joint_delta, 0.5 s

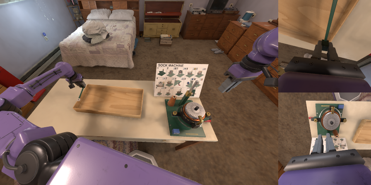R joints 137 49 57 93 -24 -113 47, 509 -269 1150, 0 0 -100, -45 89 0, 14. L joints 119 90 51 83 -69 -80 40, 466 622 918, 21 7 -98, -40 92 -1, 22. Torso joints 770. Base. Head 18 52. Camera 122 23 1479, 58 19 -79, 31 -95 0

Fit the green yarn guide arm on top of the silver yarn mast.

R500501500500500500500500 L495394579637545364838478 B500500500
